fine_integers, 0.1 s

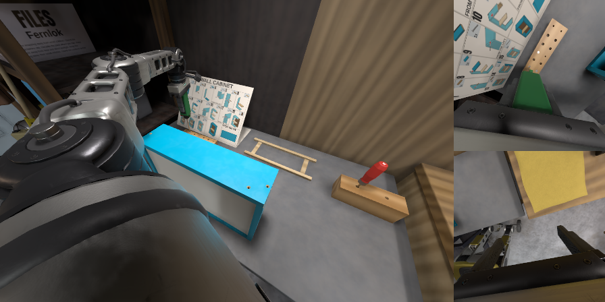R 358 -329 338, 0 -1 -100, 26 -97 1, 110. L 366 701 193, 3 3 -100, -80 -60 -4, 42. Base. Head 50 44. Camera 93 63 542, 46 55 -70, 77 -64 0
35829,-32948,33776,31076,4073,1,10967,36571,70076,19342,-27734,13939,-228,4181,0,0,0,8711,7691

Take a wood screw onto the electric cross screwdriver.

35846,-32952,33772,31077,4074,1,10967,36600,70088,19445,-27720,13934,-277,3147,-3,-2,0,8708,7691
